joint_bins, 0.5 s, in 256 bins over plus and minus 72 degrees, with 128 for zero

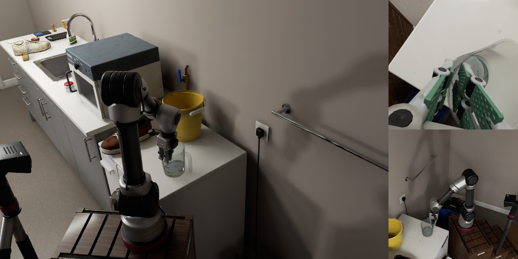R joints 0 -2 137 19 37 100, 602 -100 129, 16 19 -97, 90 -43 6, 10. Camera -628 -450 1089, 83 14 -54, 13 -99 -5

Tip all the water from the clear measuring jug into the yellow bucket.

128 120 123 123 140 134 1
